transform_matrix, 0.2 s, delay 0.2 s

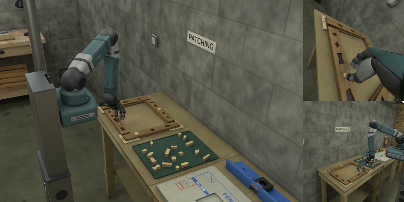R 381 245 53, 3 -3 -100, 78 62 0, 29, tips 15 25 125, 21 68 125, 4 69 125. Base. Camera -255 -1377 1073, 42 78 -46, 88 -47 0
matrix: -0.624 0.781 0.026 0.381 0.780 0.625 -0.033 0.245 -0.041 0.000 -0.999 0.053; gripper: 0.029; thumb: 0.015 0.025 0.125; index: 0.021 0.068 0.125; middle: 0.004 0.069 0.125
base: 0.000 0.000 0.000

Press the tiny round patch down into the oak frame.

matrix: -0.618 0.786 0.024 0.387 0.785 0.619 -0.032 0.248 -0.040 -0.001 -0.999 0.042; thumb: 0.015 0.024 0.125; middle: 0.005 0.069 0.125
base: 0.000 0.000 0.001
